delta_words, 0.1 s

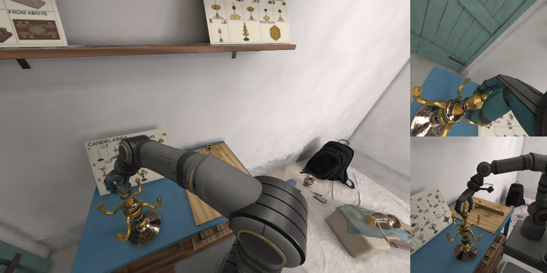R -275 418 265, 2 100 0, -99 2 15, 30, tips 12 18 105, 20 61 105, 5 61 105. Base. Camera 707, 0 59 81, 100 0 0

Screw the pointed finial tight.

R left 3 up 2 near 1 ccw 38 tipleft 1 open 1t500500500i500499500m500500500 B500500500
